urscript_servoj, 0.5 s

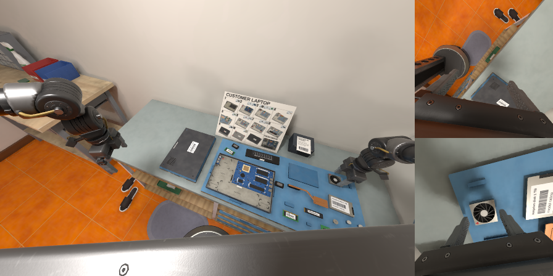R joints 66 68 -109 53 -50 15 17, 384 -721 876, 0 0 -100, -91 42 0, 68. L joints 106 52 -115 121 -74 2 67, 440 339 1090, 0 0 -100, 100 0 0, 110. Torso joints 893. Base. Camera 126 -15 1583, 62 -3 -78, -5 -100 -1
servoj([1.1445, 1.1879, -1.9026, 0.9299, -0.8681, 0.2700, 0.3030]) # right
rq_move(98) # right
servoj([1.8438, 0.9043, -2.0062, 2.1100, -1.2925, 0.0337, 1.1739]) # left
rq_move(0) # left
set_torso([0.893])
set_base([0.000, 0.000, 0.0000])

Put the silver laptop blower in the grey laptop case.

servoj([1.0965, 1.1605, -1.8976, 0.8909, -0.8299, 0.2886, 0.3096]) # right
rq_move(107) # right
servoj([1.8435, 0.9034, -2.0062, 2.1090, -1.2924, 0.0340, 1.1738]) # left
set_base([0.000, 0.000, 0.0001])
